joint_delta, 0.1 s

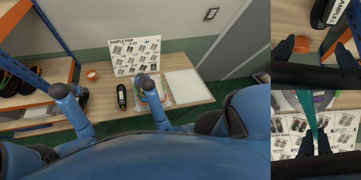R joints -16 -2 129 -10 -76 5, 544 -122 114, 78 5 -62, -12 99 -7, 15. L joints 13 5 139 0 -112 -14, 472 309 144, 51 12 -85, -3 99 13, 94. Torso joints 643. Base. Head -10 60. Camera 95 -11 702, 49 -9 -87, -18 -98 0

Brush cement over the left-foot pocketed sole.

R476449553489488495486 B500500500 E499500
